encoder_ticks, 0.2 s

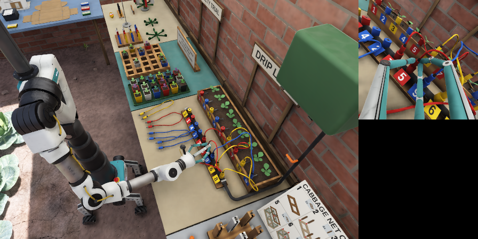R joints 13 29 -35 76 -20 10 133, 705 -145 79, 84 50 -20, 53 -84 11, 8, tips 0 -15 199, 9 5 197, 1 6 196. Torso joints 427. Base. Camera 436 -760 1156, 10 61 -79, 98 -18 -1
2193,2377,1646,2907,1824,2162,3564,8,0,-15,199,9,5,197,1,6,196,427,0,0,2048

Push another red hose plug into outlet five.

2193,2386,1636,2913,1823,2141,3571,19,0,7,191,-15,-8,186,17,-8,186,426,0,0,2048
